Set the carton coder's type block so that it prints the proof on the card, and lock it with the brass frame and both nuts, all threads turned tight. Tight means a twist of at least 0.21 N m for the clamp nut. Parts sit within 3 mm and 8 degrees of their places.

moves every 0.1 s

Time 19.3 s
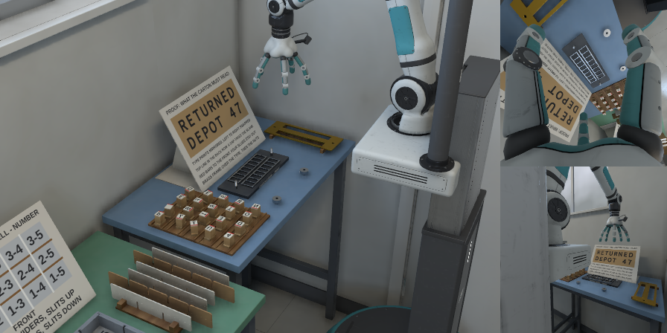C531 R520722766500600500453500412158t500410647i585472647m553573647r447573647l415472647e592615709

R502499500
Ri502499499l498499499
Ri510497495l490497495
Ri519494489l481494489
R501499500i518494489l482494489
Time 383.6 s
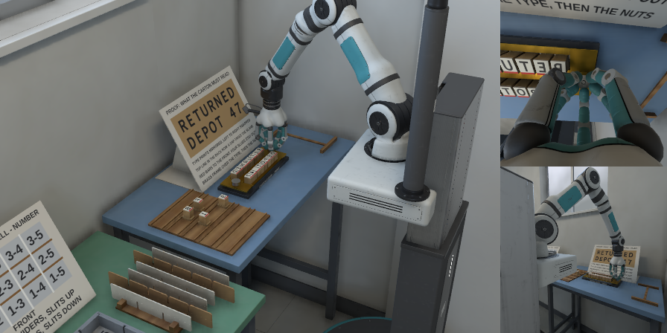C531 R514788775500600500600500508017t500483647i517497647m511512646r491513646l484497646e556648724

R500507499500554500500l504495500
R500507499500554500500m497501500l503495500
R500507499500546500500i499500500r496497500
R500507500500526500500m498501500
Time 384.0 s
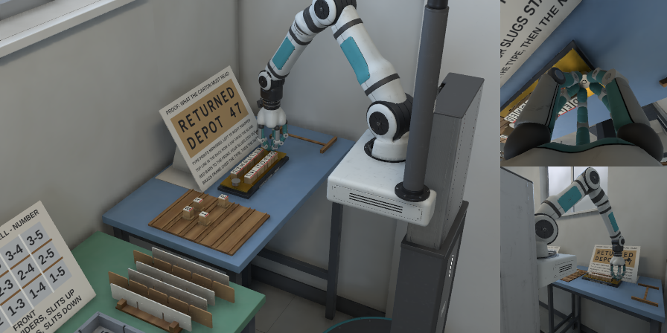C531 R514788774500600500585499447018t500483647i518497648m512512646r489511646l485496646e556648724

Ri498500499
R501507500t500500499i497500499m495502500
Rm494502500r500500501
R501505500t500498500i499499499m495505500r499503501l500492501
R501501500l499492500
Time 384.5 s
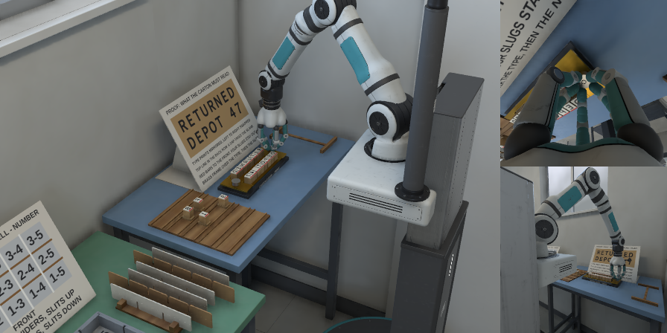C531 R514788774500600500581499441019t500482646i518495647m510514646r488512647l485495646e556648724

R500498500500495500500t500497500i501498498m497506500r499505500l498491500
R500497500500478500500t500495500i505497498m502508500r498506499l493496500
R501496499500464500500t500492500i509496499m507508500r497508499l490501500
R502497499500459501500t500491500i510496501m509506500r496508500l489502500
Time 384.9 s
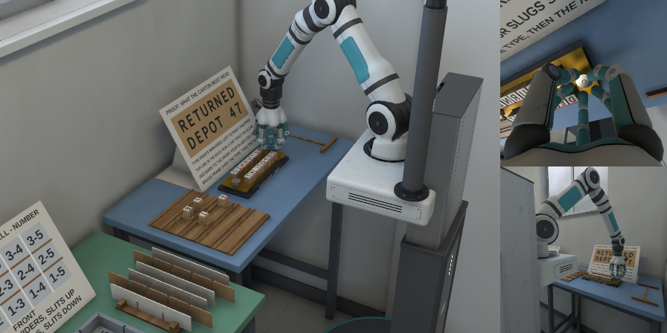C531 R514787774501600500597499475033t500475646i523493645m512522646r486519646l478490646e556648724

R501500499500464501500i507498501
R501505500500480500500
R501508500
R501508500
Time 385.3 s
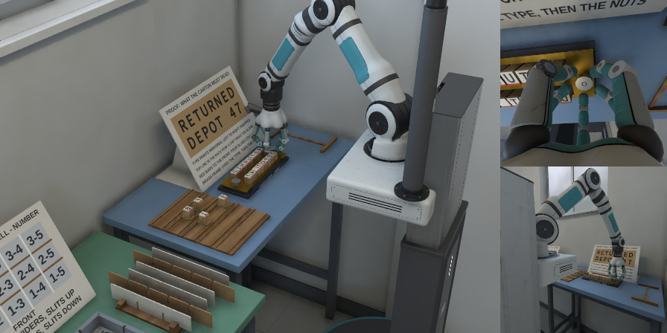C531 R514790774501600500600499501043t500471646i528491646m517524646r483523647l472490646e555648724

R501506500t500502500i498501500m499498500r502497500l502501500
Rt500505500i496501500m498496500r503496500l503502500
R501500499r503496500
Rt500504500i496501500m498496500r503496499l503502500
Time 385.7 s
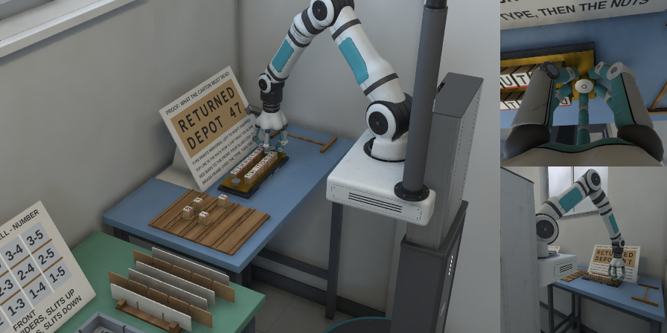C531 R514791774500600500600500500034t500475646i525492646m515521646r486520647l475491646e555649725

Rt500504500i496501500m498496500r503496499l503502500
Rt500504500i496501500m497497500r503496500l503502500
Rt500504500i496501500m497497500l504502500
Rt500504500i496501500m500501500r500501500l504502500
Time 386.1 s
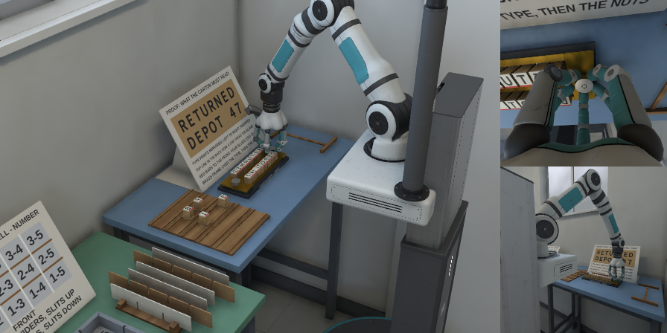C531 R514791774500600500600500500027t500479647i521493647m513518647r488517647l478492646e555649725

Rt500499500i496502500l504502500
Rt500499500i501500500l504502501
Ri501500500l504502500
Rt500503499i496501498m498497499r502497499l503501499
Rt500510495i485505492m492488493r508488493l513504492
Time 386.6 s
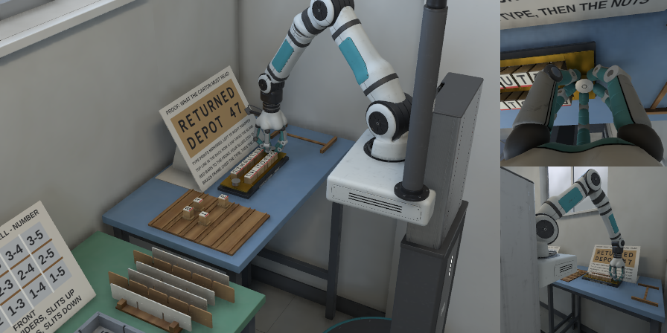C531 R514791774500600500600500501029t500479647i521493647m514519646r488518646l482494647e555649725

Rt500513493i480506489m489485490r510485490l517506489
Rt500514492i478507487m488483489r511483489l519507487
Rt500516491i475508485m487481487r513481487l522508485
R501498500500501500500t500517490i474508483m487479486r514480485l523509484
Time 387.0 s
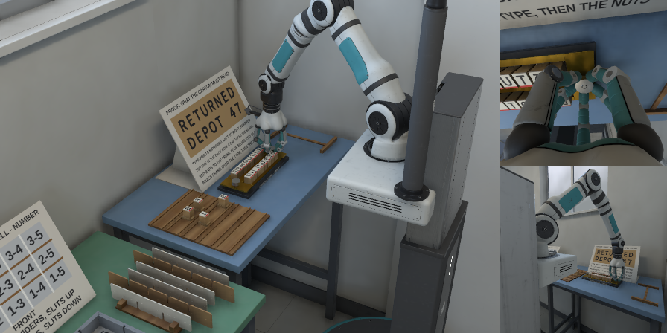C531 R514791774500600500600500500023t500481645i519494646m511517645r489516645l483494646e555649725

R501498500500504500500
R501498500500506500500
R501498500500507500500t500520488i471510480m485477483r515477482l526509481
R501498500500507500500t500522486i468511476m482475479r516474479l529510478
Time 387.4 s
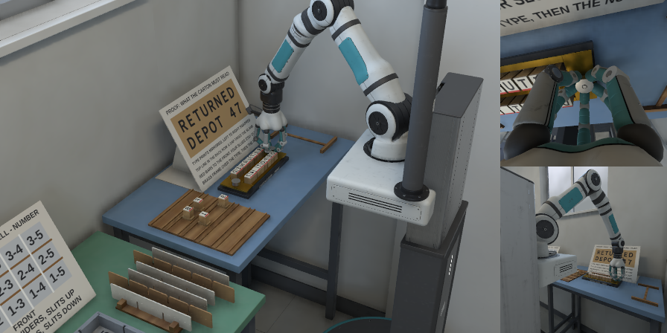C531 R514791774501600500600499492023t500481645i518493646m513516645r491516645l483495645e555649725

R501498500500507500500t500524484i465513473m480473476r517471476l532510475
R501498500500507500500
R501498500500507500500r516471476l531509475
R501498500500507500500l531508475
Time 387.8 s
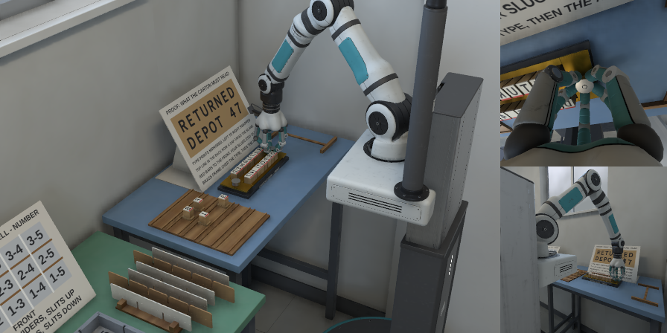C531 R514791774501600500599499483023t500481645i518493646m513516645r491517645l484495645e555649725

R501498500500507500500
R501498500500507500500i466514472r515471476l531508476
R501498500500507500500
R501498500500507500500
